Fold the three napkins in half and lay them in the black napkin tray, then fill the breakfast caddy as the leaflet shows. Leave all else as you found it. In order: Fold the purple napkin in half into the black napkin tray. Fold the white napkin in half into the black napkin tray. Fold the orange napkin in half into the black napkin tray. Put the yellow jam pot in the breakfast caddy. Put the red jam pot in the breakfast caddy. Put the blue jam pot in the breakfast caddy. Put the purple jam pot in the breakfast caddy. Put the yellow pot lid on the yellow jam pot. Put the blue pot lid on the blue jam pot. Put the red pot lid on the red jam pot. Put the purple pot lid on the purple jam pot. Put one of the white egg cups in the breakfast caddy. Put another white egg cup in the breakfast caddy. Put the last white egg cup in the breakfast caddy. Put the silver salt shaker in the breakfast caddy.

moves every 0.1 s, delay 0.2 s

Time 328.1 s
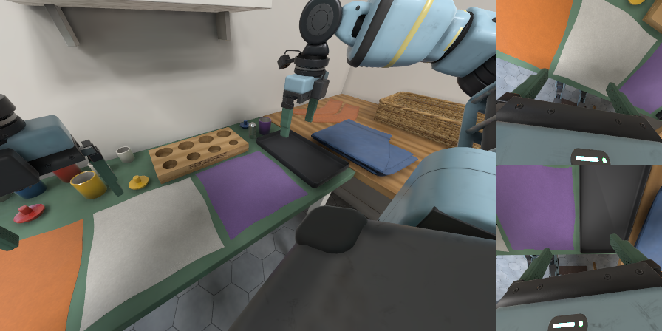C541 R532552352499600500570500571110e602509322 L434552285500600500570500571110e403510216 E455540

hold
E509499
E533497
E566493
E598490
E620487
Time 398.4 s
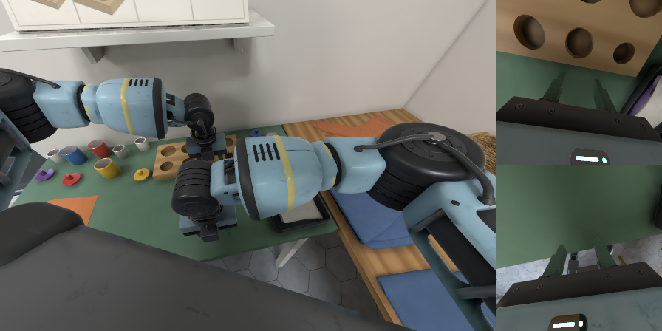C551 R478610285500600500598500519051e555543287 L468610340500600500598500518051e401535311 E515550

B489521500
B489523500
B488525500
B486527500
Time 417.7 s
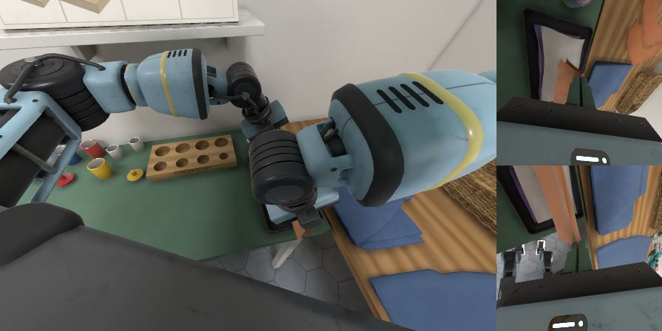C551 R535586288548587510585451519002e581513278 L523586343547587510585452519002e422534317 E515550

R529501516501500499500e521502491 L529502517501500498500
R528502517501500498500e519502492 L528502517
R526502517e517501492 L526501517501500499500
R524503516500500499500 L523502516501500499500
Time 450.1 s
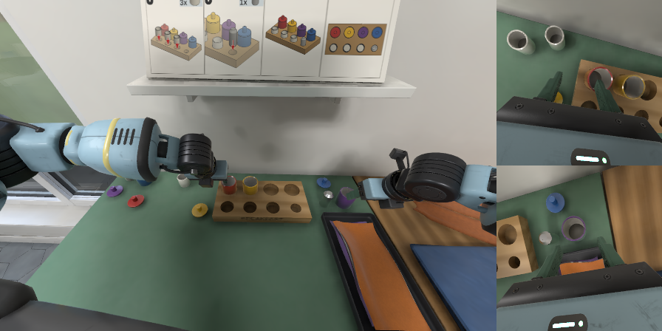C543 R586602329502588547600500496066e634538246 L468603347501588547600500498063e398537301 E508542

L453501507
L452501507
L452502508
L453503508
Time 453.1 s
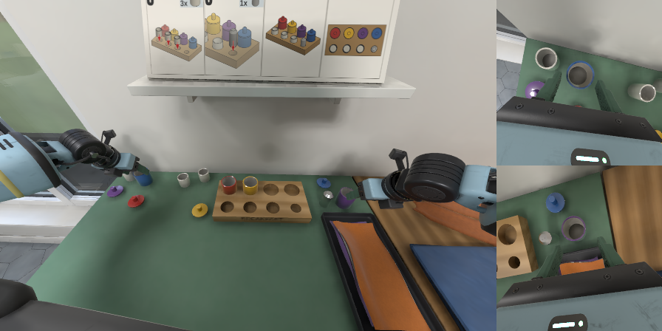C543 R586603329502588547600500496066e634538246 L394609363501588547600500497065e363549268 E508542

Le500510498
Le501513499
hold
L500500500
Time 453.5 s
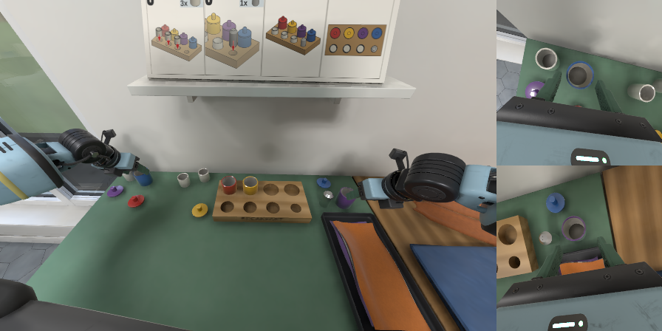C543 R586602329502588547600500496066e634538246 L394608363501588547600500497065e363553267 E508542

hold
hold
L500505503
L500510506
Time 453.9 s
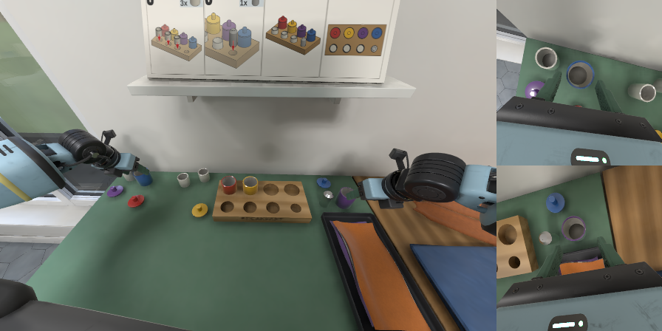C543 R586602329502588547600500496066e634538246 L394609363501588547600500497065e363555267 E508542

L501513507
L500512506
L500512506
L500511506
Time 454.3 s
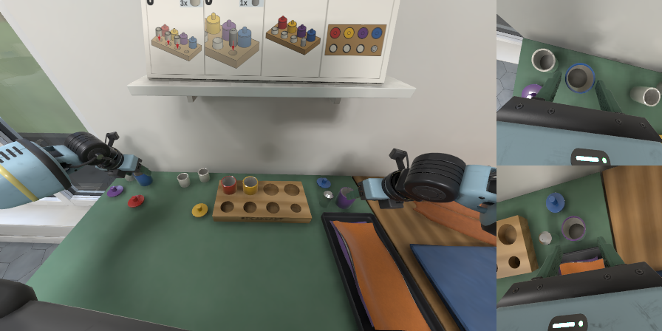C543 R586602329502588547600500496066e634538246 L394612365501588547600500497065e364557268 E508542

L500507504
hold
hold
hold
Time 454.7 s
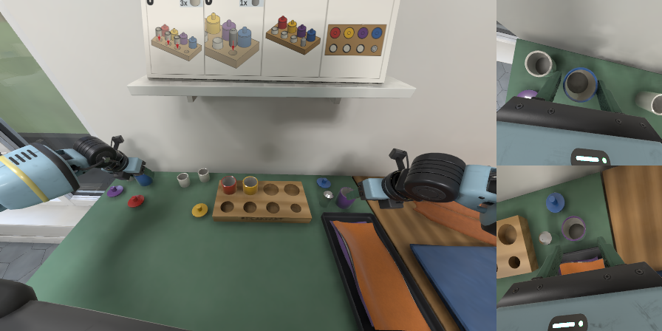C543 R586602329502588547600500496066e634538246 L394617367501588547600500497065e366559270 E508542

L500500500500500500493
hold
L500500500500500500493
L500500500500500500493
L500500500500500500493
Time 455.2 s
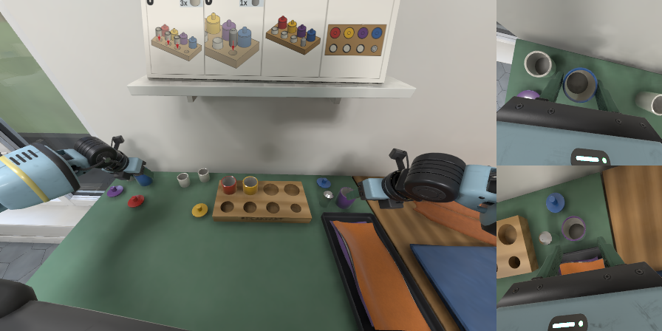C543 R586602329502588547600500496066e634538246 L394617367501588547600500497058e366559270 E508542

hold
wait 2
L500493499
L500486499
L500484498
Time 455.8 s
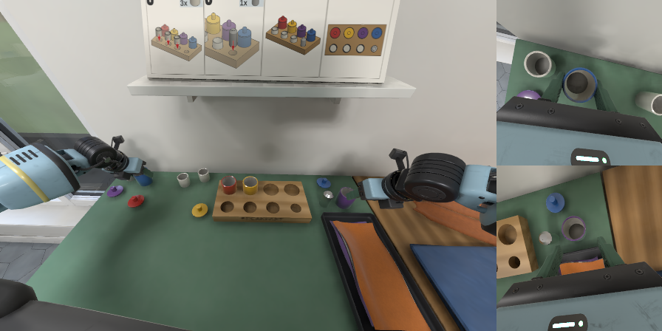C543 R586602329502588547600500496066e634538246 L394617367501588547600500497053e366559270 E508542

L501486497
L503487493
L505488489
L509488484
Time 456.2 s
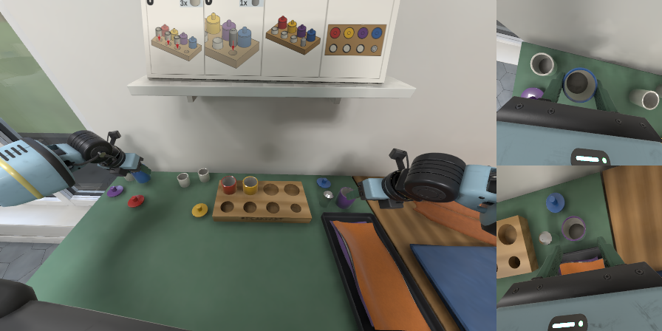C543 R586602329502588547600500496066e634538246 L394611367501588547600500497053e365557270 E508542

L513489480
L515492479
L517495479
L520498480
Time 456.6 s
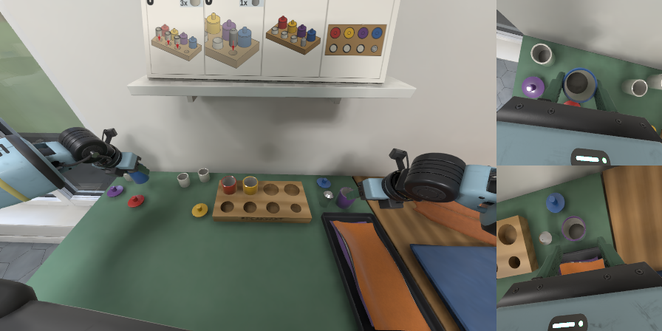C543 R586602329502588547600500496066e634538246 L398606360501588547600500497053e362555266 E508542

L522499481
L526500481
L530500481
L534500481
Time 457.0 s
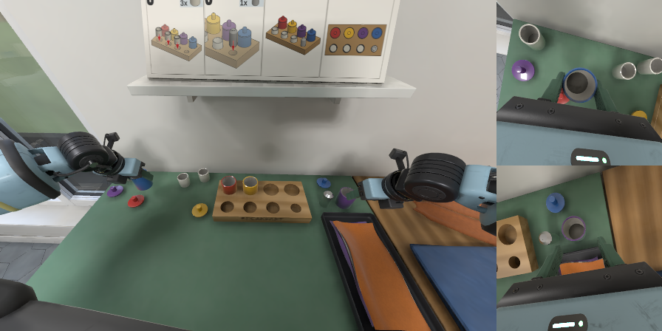C543 R586602329502588547600500496066e634538246 L407604351501588547600500498053e361554263 E508542

L536500481
L538500481
L540500483
L541500485
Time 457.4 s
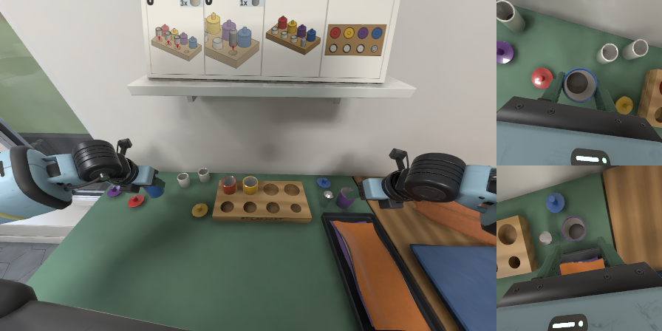C543 R586602329502588547600500496066e634538246 L421605342501588547600500497053e363556266 E508542

L541500487
L541500490
L540500493e526509528
L541500495499502500500
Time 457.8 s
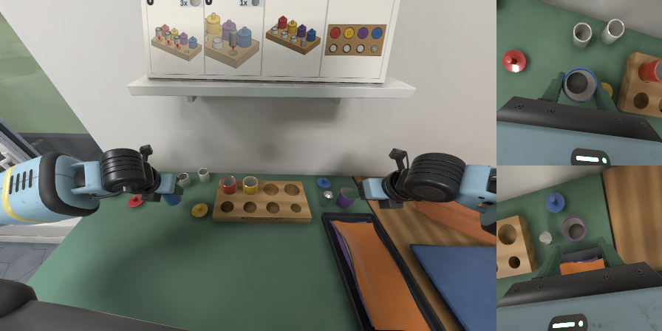C543 R586602329502588547600500496066e634538246 L439605335501588547600500497053e370561275 E508542

L541499497500504500500
L541500498500504500500
L542500498500504499500
L543499498500504499500
